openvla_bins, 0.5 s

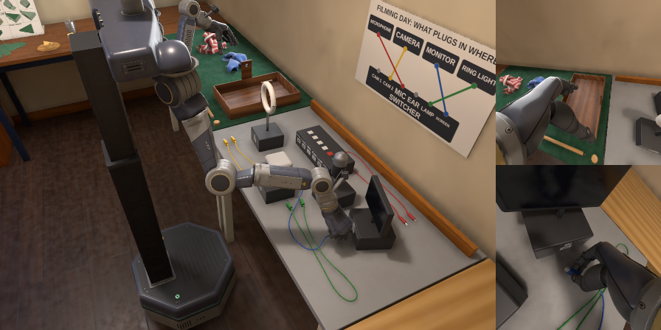R 299 226 1208, -4 55 83, 67 64 -39, 4, tips 16 38 124, 22 57 125, 7 57 125, -10 41 57, -22 41 51. L -86 -521 1562, 38 82 44, -51 58 -63, 96, tips 15 12 123, 21 -106 124, 4 -106 125, -13 -107 122, -28 -104 102. Base. Camera 1011, -1 -75 -67

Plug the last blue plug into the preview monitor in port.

129 135 126 160 157 179 0 128 128 128 128 128 128 128 128 128 128 128 128 128 129 127 128 128 128 128 128 128 255 128 128 128 128 128 128 128 128 128 128 128 128 128 128 128 128 128 128
